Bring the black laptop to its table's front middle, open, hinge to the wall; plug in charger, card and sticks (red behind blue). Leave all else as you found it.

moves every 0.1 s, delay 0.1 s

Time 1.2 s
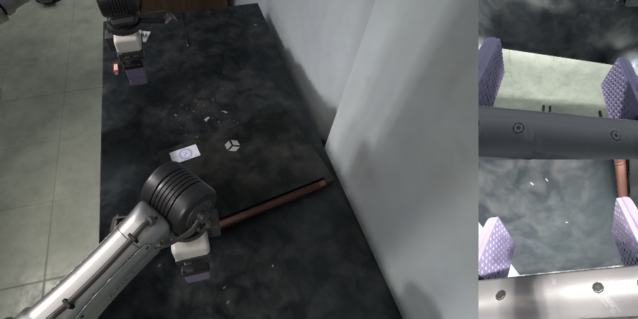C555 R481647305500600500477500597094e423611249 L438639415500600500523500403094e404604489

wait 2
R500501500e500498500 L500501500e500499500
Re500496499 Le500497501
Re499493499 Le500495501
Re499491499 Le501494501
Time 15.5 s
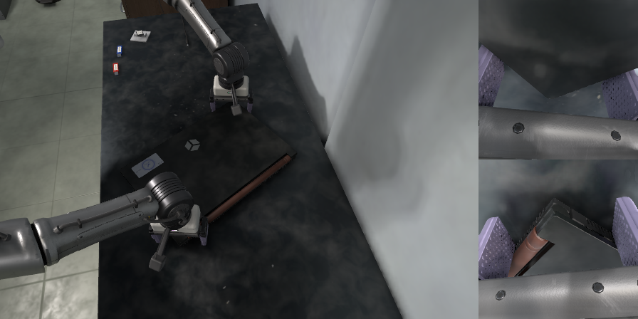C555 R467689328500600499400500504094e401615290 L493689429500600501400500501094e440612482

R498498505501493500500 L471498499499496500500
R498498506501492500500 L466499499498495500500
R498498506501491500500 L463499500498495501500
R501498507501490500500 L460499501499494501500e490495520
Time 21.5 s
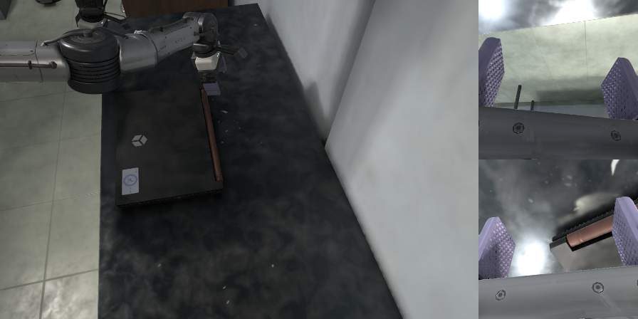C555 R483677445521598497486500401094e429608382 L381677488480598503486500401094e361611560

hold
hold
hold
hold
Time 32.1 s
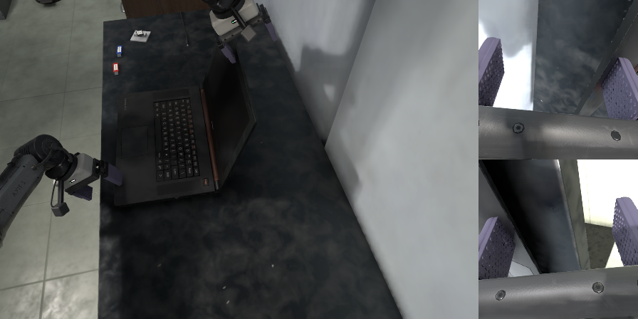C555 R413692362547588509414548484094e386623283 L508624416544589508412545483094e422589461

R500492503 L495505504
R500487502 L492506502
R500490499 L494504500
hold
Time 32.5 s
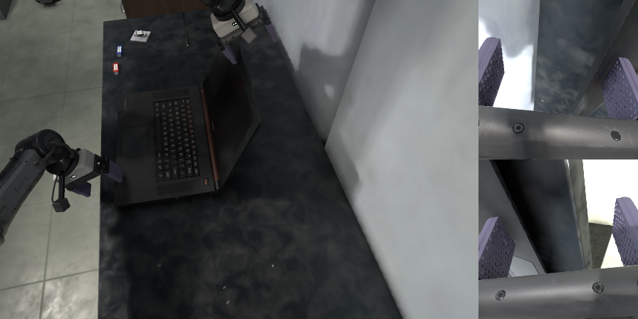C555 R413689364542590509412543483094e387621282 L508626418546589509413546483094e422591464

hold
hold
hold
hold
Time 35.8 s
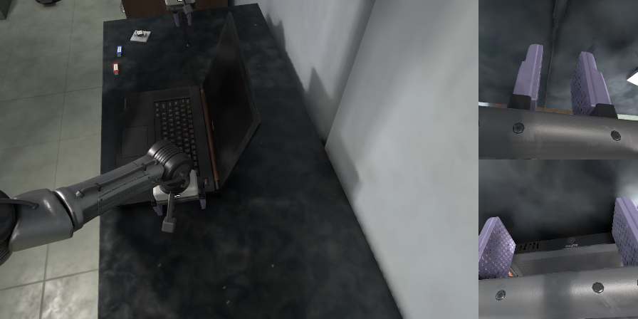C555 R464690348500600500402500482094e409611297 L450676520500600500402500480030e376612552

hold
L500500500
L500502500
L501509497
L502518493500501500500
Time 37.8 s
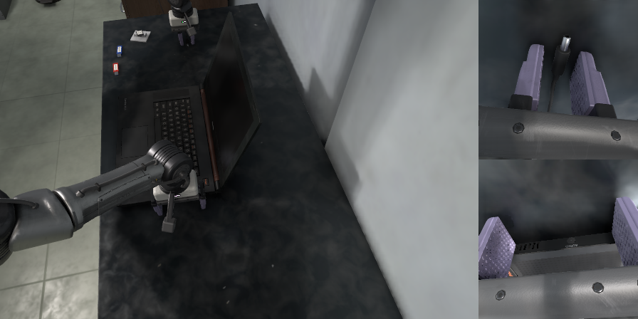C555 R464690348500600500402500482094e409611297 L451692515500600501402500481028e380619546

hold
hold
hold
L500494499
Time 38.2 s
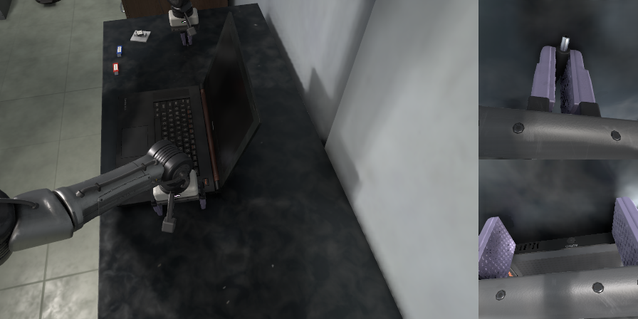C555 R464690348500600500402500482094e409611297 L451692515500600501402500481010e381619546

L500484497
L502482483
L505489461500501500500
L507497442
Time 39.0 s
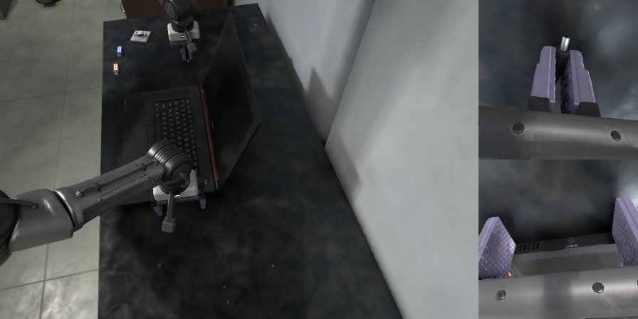C555 R464690348500600500402500482094e409611297 L455687484500600501402500482010e392621536

L507509449
L505510461
L504506473
L502503485
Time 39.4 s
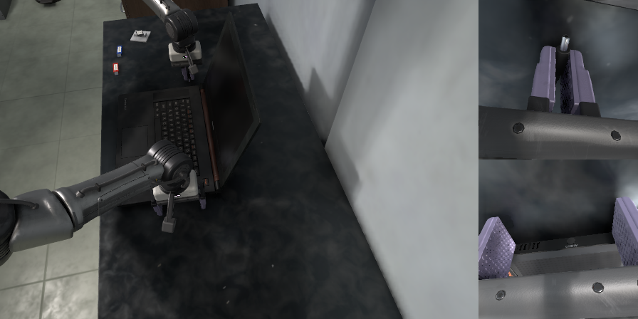C555 R464690348500600500402500482094e409611297 L458689466500600500401500483010e401626522

L501501495
hold
hold
hold
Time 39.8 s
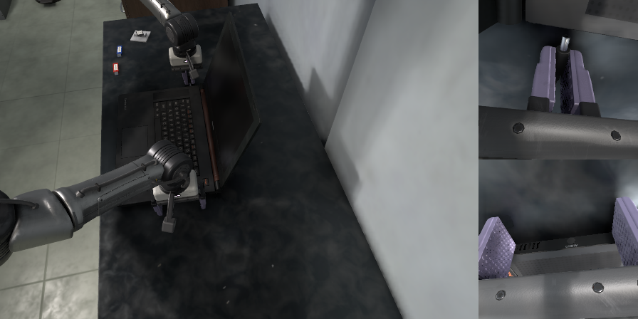C555 R464690348500600500402500482094e409611297 L459690462500600500401500483010e402627519

hold
hold
hold
hold
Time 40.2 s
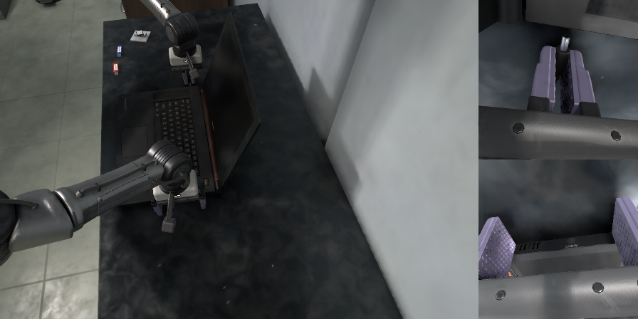C555 R464690348500600500402500482094e409611297 L459690462500600500401500483010e402627519

hold
hold
hold
hold
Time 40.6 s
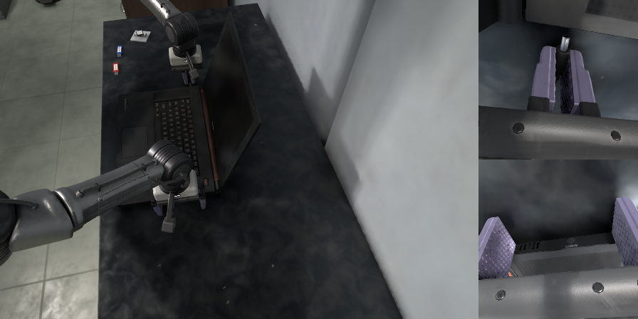C555 R464690348500600500402500482094e409611297 L459690462500600500401500483010e402627519

hold
hold
hold
hold
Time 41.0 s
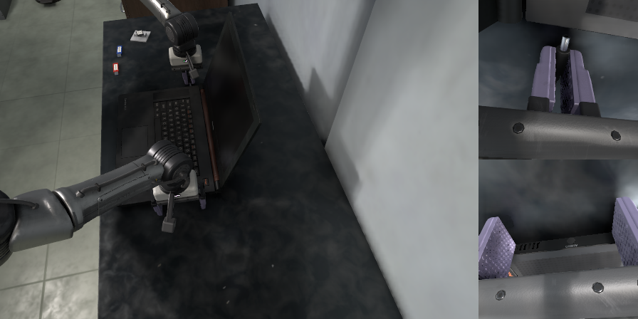C555 R464690348500600500402500482094e409611297 L459690462500600500401500483010e402627519

L500500496501500501500
L501500493
L501500491
L501500492
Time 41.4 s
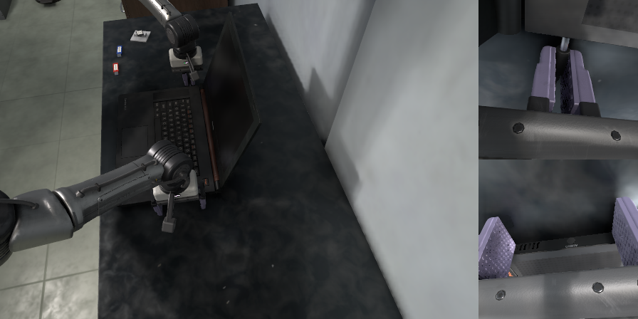C555 R464690348500600500402500482094e409611297 L459690460499600501401499483010e403627517

L501500492
L501500492
L501499493
hold
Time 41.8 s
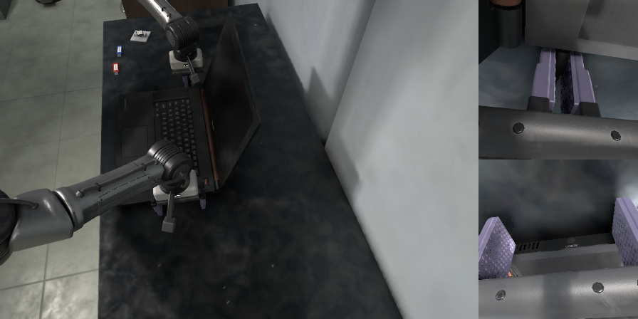C555 R464690348500600500402500482094e409611297 L459690458499600502402499483010e404627515

L500500495
hold
hold
R499500503 L501500492
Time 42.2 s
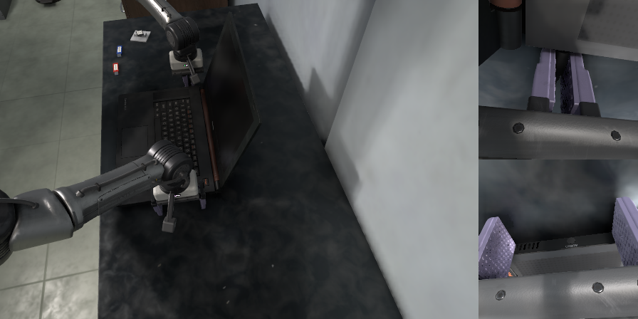C555 R464690348500600500402500482094e409611297 L459690458499600502402499483010e405627515

R499500504 L501500489
R499500505 L502500487
R499500507 L501500488
L501500488498500499500
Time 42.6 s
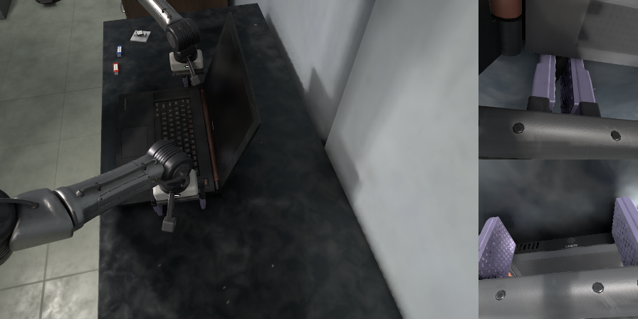C555 R464690348500600499402500482094e409611297 L460690457499600502402499482010e405627514

hold
R499500505 L500500493
R499500503 L500500497
R499500502 L499500500
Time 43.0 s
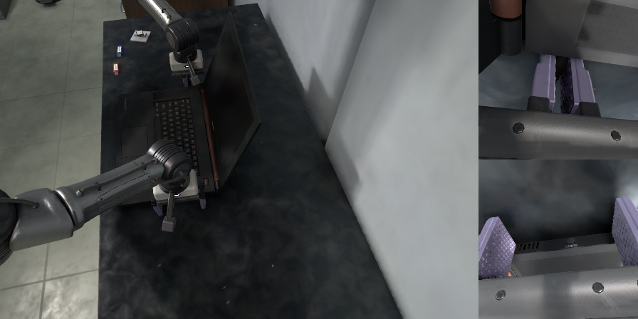C555 R464690348500600499402500482094e409611297 L460690457499600502402500482010e405627514

R500500501 L499500502
hold
L499499502
hold
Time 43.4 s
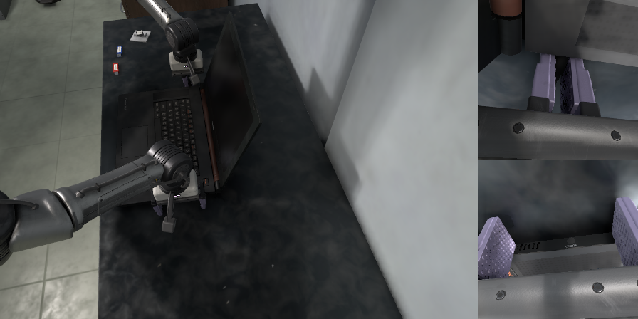C555 R464690348500600500402500482094e409611297 L460690457500600501402500482010e404627515

hold
hold
hold
hold
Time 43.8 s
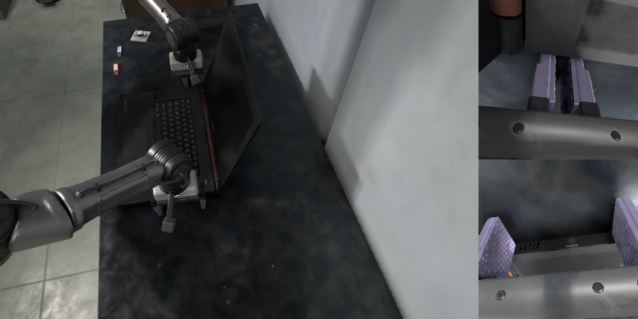C555 R464690348500600500402500482094e409611297 L460690457500600501402500482010e404627515

L499499502500500501523
hold
hold
hold
hold
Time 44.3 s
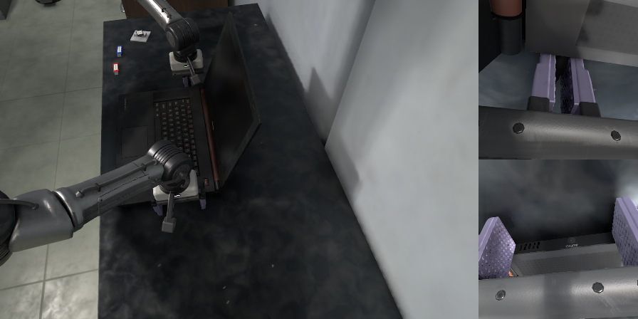C555 R464690348500600500402500482094e409611297 L460690457499600501402499482010e404627515

hold
L500500501
hold
hold
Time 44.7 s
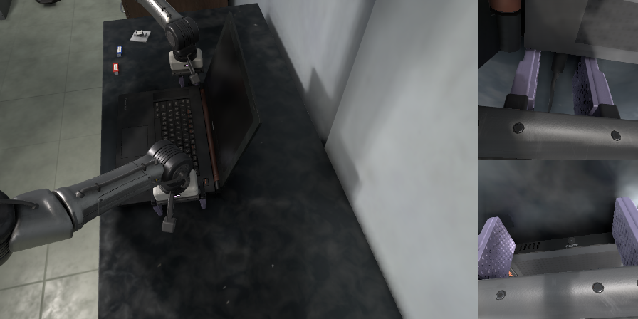C555 R464690348500600500402500482094e409611297 L459690457499600500402499482033e404627515

L499493503e501493504
L497483506
L488480520500499499500
L476486535500498500500
L466491548500496500500
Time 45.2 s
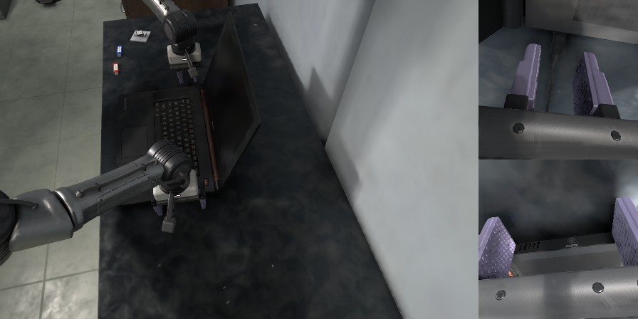C555 R464690348500600500402500482094e409611298 L458684460500600500402500482033e403624519

R498501501 L463492550500496501500
L462492551500496500500
L463493551500496500500
L462493551500496501500e457484541
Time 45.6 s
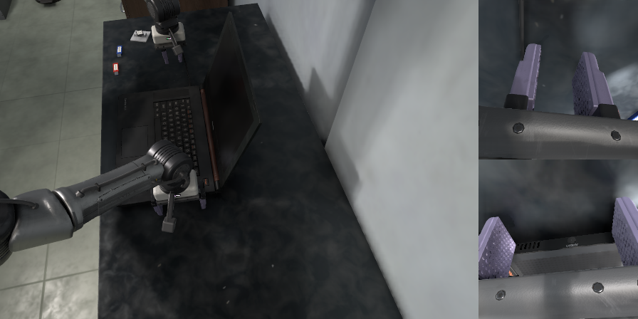C555 R464690348500600500402500482094e409611297 L443681479500600500403500477033e389621539

L463493551500496501500e456480538
L463492551500496501500
L463492551500496500500
L463492550500497500500
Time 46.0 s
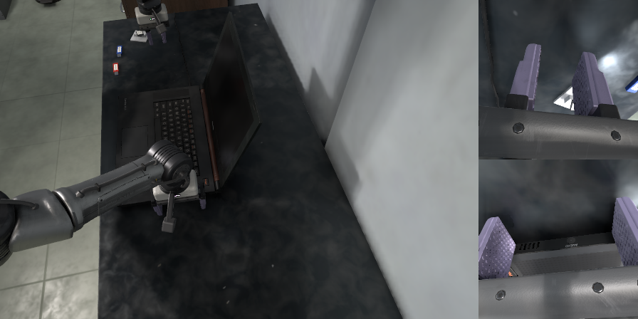C555 R464690348500600500402500482094e409611297 L428678500499600500404500471033e370613555

L463493550500497500500
L464493549500496501500
L465493547500496501500
L472494538500497500500
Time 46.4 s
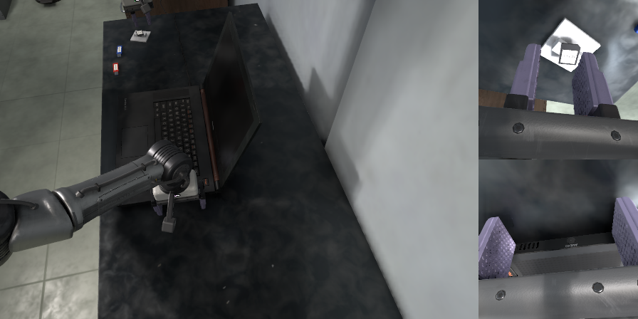C555 R464690348500600500402500482094e409611297 L412675520500600500406500466033e348604565

L481496527
L490498514501499500500
L496499506
hold
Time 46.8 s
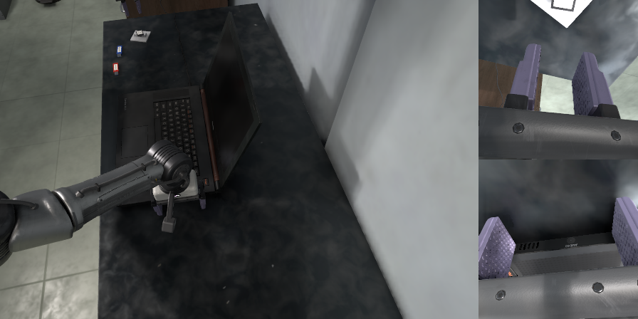C555 R464690348500600500402500482094e409611297 L404673532500600500407500464033e336598567

hold
L501509499
L502519496499499500500
L503529494499498500500
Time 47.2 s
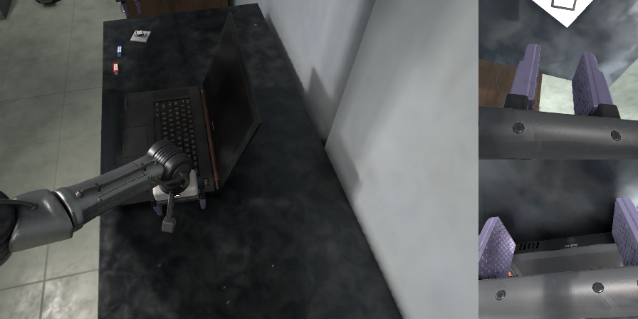C555 R464690348500600500402500482094e409611297 L404675532499600501407500463033e336598567

L503533494
L502528496500499500500
L500519498500499500500
L500509500
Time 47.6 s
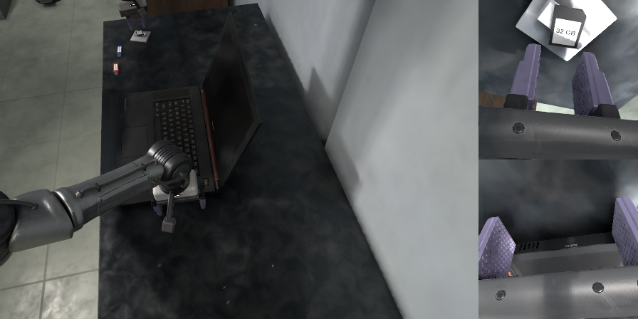C555 R464690348500600500402500482094e409611297 L405687530499600500408499461033e341604566

hold
hold
L499500501500500500467
hold
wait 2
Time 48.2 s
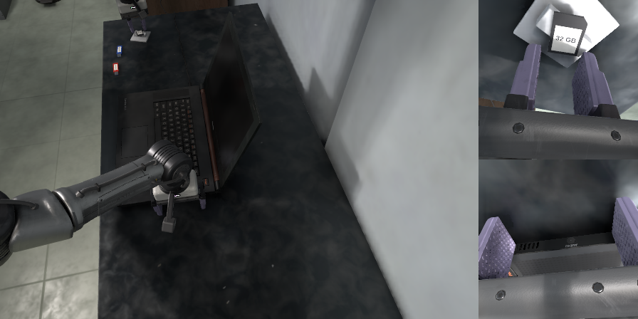C555 R464690348500600500402500482094e409611297 L405688529499600500408499461033e342605566

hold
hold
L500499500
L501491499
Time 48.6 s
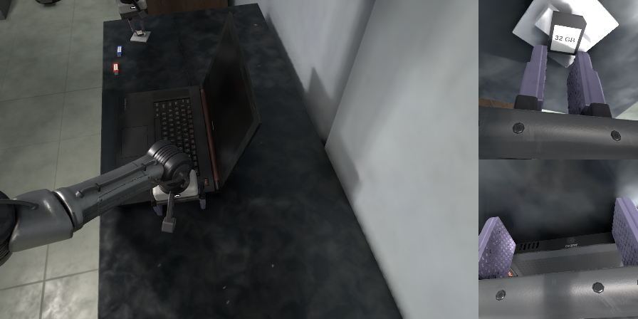C555 R464690348500600500402500482094e409611297 L405688530499600500408499461023e342605566

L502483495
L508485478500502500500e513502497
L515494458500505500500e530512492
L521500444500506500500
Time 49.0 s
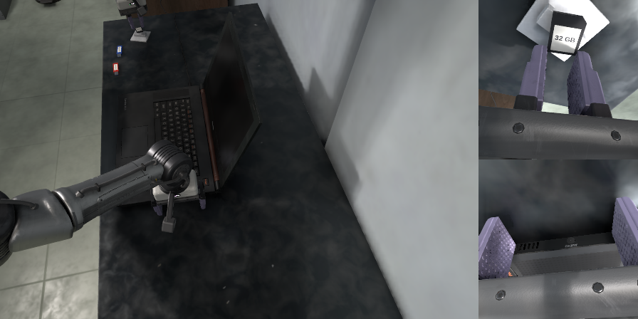C555 R464690348500600500402500482094e409611297 L406683526499600500408499461023e343604566

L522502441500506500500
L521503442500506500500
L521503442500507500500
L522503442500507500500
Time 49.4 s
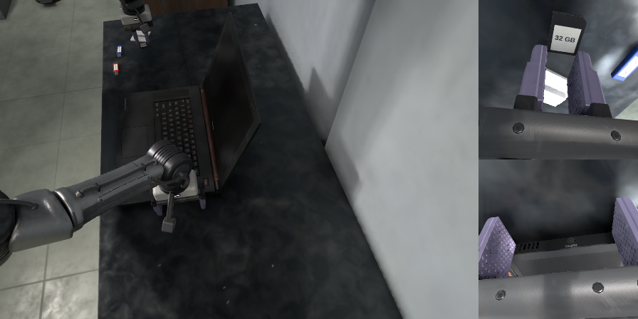C555 R464690348500600500402500482094e409611297 L415684503499600500405499470023e361613559

L522503441500506500500
L520504442500506499500e545518463
L518505445500505499500
L515508453500504500500
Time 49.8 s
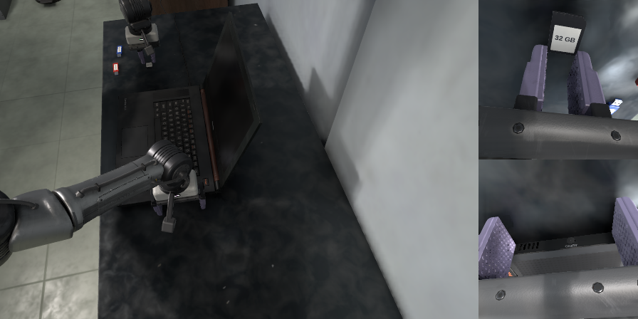C555 R464690348500600500402500482094e409611297 L424685478500600500402500479023e380623545

L509511461
L505509472
L503504481
L502500492
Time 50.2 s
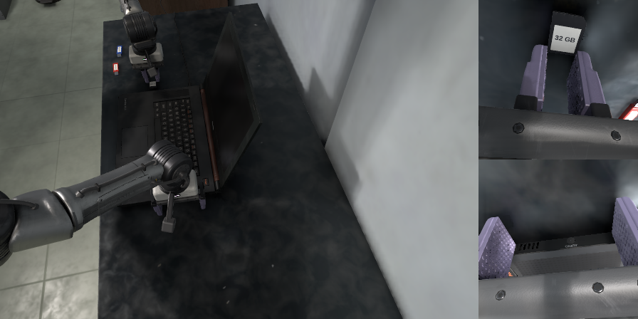C555 R464690348500600500402500482094e409611297 L429689461499600500402499482023e391629532

hold
hold
L499500501
hold
hold
L499500501
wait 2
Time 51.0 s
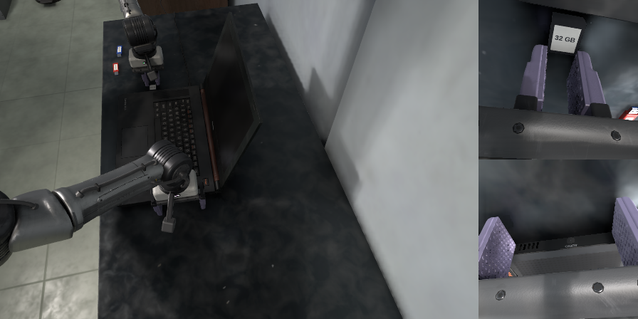C555 R464690348500600500402500482094e409611297 L429689459500600500402500482023e392629531

hold
L501500498
L502499496
L502499494500501499500
L502499494
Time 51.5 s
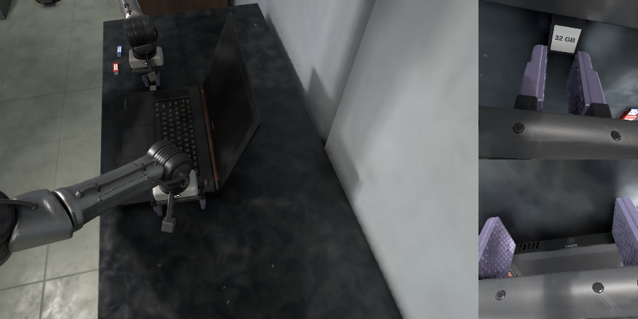C555 R464690348500600500402500482094e409611297 L430689458500600500402500482023e393629530

L501500495
L500500498
hold
hold
L500500496
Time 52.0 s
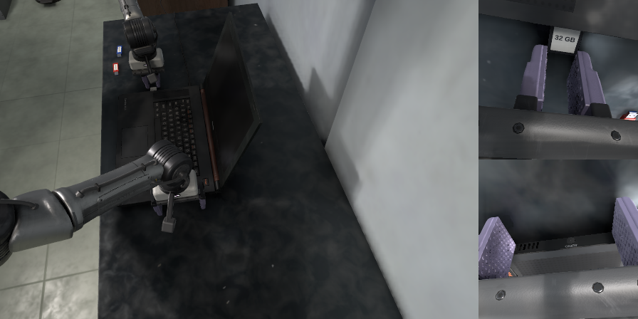C555 R464690348500600500402500482094e409611297 L430689456500600500401501483023e394630528

L501500491
L502500487
R500500503 L502500485
R499500505 L503500485
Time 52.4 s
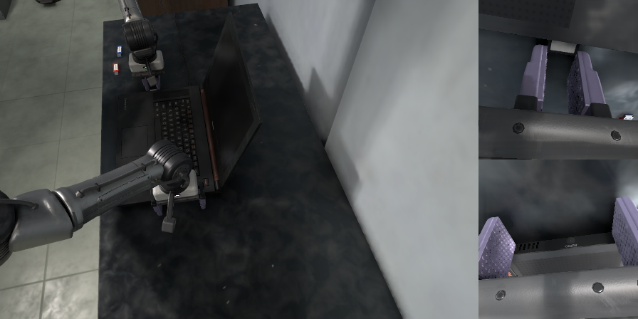C555 R464690348500600500402500482094e409611297 L431689453500600501401500483023e395630526

R499500507 L502500486
R499500507501501500500 L502499489
hold
R499501505 L501500493
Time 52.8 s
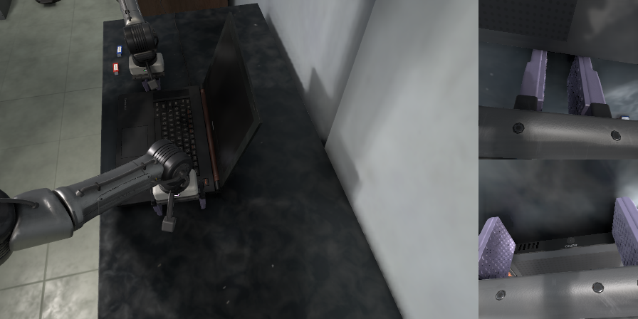C555 R464690348500600499402500482094e409611297 L431689451499600503402500482023e397631523

R500501503 L500500498
R500500502 L500500500
R500500501 L499499501
L499499502499500500500
